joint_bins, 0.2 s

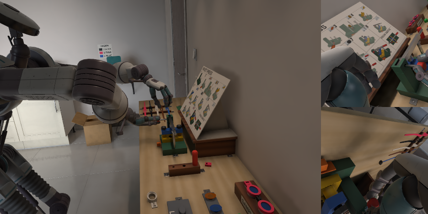R joints 119 29 -125 125 -9 -59 -1, 692 51 133, 100 0 -5, -2 86 -51, 10, tips 21 42 153, 34 74 155, 8 70 154. L joints 85 60 -63 111 71 -42 9, 743 178 172, 21 -20 -96, -72 63 -29, 36, tips 21 -30 153, 33 -86 155, 9 -86 154. Torso joints 472. Base. Camera 623 -1092 580, 8 95 -31, 99 -10 -6

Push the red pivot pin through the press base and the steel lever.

127 129 128 130 124 127 128 0 128 126 128 128 128 128 128 128 128 128 129 128 129 128 128 128 78 128 128 128 128 128 128 128 128 128 128 128 128 128
